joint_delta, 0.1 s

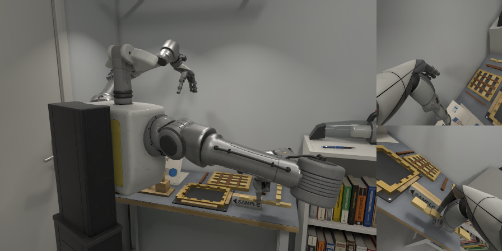R joints 11 83 -24 124 -120 46 -154, 468 -325 81, 4 1 -100, 93 37 4, 3, tips 16 37 134, 17 64 134, 7 48 70, -11 45 61. L joints 99 65 -52 122 86 -100 78, 570 152 502, 0 0 -100, -100 0 0, 104, tips 9 10 133, 25 -112 135, 6 -113 135, -11 -113 131. Torso joints 695. Base. Camera -500 -769 602, 74 64 -20, 65 -76 -1

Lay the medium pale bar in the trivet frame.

R585418480547444629571497t502520492i503483493m500501498r500502499 L500499500499499500499500 B500500500
